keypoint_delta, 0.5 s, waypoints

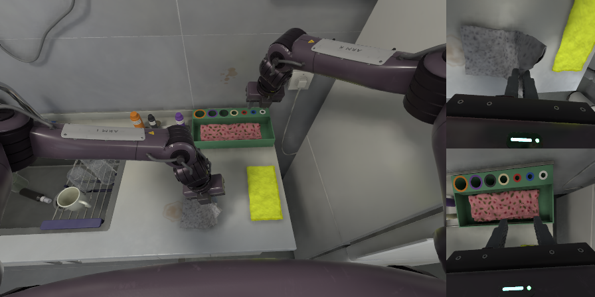R 121 541 549, -8 93 35, 100 7 6, 45. L -33 653 246, 21 98 0, 98 -21 6, 7. Base. Camera 768, 0 83 56, 100 0 0

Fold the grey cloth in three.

R500500500 L534546501510495502520496503 B500500500
